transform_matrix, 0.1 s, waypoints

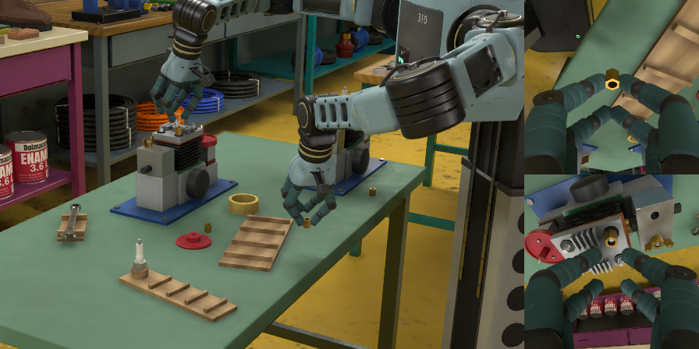R 548 -247 207, 16 -25 -96, 84 54 0, 18, tips 19 -17 131, 19 17 131, -19 17 131, -19 -17 131. L 338 62 83, -1 -30 -96, 100 -5 0, 8, tips 19 13 130, 19 -12 130, -19 -6 129, -19 6 128. Base. Camera 764 1457 648, -22 -92 -32, -97 22 3
right matrix: -0.515 0.843 0.157 0.548 0.805 0.538 -0.250 -0.247 -0.296 -0.002 -0.955 0.207; gripper: 0.018; thumb: 0.019 -0.017 0.131; index: 0.019 0.017 0.131; middle: -0.019 0.017 0.131; ring: -0.019 -0.017 0.131
left matrix: 0.047 0.999 -0.013 0.338 0.954 -0.049 -0.296 0.062 -0.297 0.002 -0.955 0.083; gripper: 0.008; thumb: 0.019 0.013 0.130; index: 0.019 -0.012 0.130; middle: -0.019 -0.006 0.129; ring: -0.019 0.006 0.128
base: 0.000 0.000 0.000

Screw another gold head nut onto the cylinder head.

right matrix: -0.520 0.839 0.158 0.548 0.802 0.544 -0.248 -0.247 -0.294 -0.003 -0.956 0.207; thumb: 0.019 -0.018 0.131; ring: -0.019 -0.016 0.131
left matrix: 0.047 0.999 -0.016 0.338 0.954 -0.050 -0.295 0.062 -0.295 -0.002 -0.955 0.167; gripper: 0.000; thumb: 0.019 0.006 0.128; index: 0.019 0.000 0.126; middle: -0.019 -0.001 0.126; ring: -0.019 0.001 0.126
